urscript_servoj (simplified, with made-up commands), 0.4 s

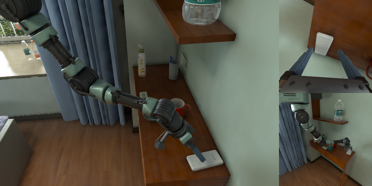R joints -26 26 17 66 10 -66 -56, 590 206 61, 36 35 -86, -86 49 -16, 80. Torso joints 607. Camera 732 -261 682, -51 60 -61, 78 63 -3
servoj([-0.4507, 0.4611, 0.2928, 1.1451, 0.1802, -1.1553, -0.9762])
rq_move(1)
set_torso([0.607])

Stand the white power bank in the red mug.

servoj([-0.3954, 0.5669, 0.3416, 0.9268, 0.2031, -1.1223, -0.9059])
rq_move(0)
